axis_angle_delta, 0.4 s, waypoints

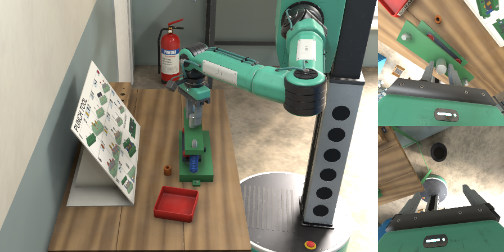R 477 -241 336, 0 0 -100, 0 -100 0, 110. L 390 433 155, -1 0 -100, 64 -77 -1, 36. Base. Camera 233 1751 962, 11 -84 -53, -99 -14 2

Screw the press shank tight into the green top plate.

right position: 0.0 0.0 0.0
left position: 0.0 0.0 0.0; rotation: 0.00 0.00 1.00 55.9
base: 0.0 0.0 0.0
